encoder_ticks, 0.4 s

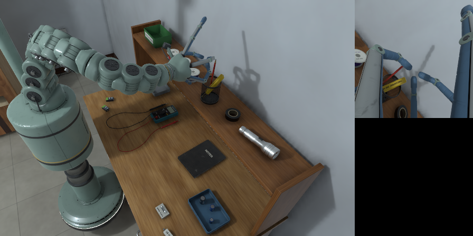R joints 32 13 22 17 57 20 -16, 643 -342 1330, 96 21 -15, 21 -98 -6, 21, tips 0 -17 166, 138 -45 166, 10 13 166, -10 13 166, -138 -45 166. Torso joints 218. Camera 140 -1009 1861, 33 61 -72, 88 -48 0
2408,2195,2296,2240,2696,2274,1867,21,0,-17,166,138,-45,166,10,13,166,-10,13,166,-138,-45,166,218

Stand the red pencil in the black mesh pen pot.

2520,2170,2311,2258,2603,2296,1879,62,0,-40,189,137,-44,166,22,29,187,-22,29,187,-138,-44,166,218
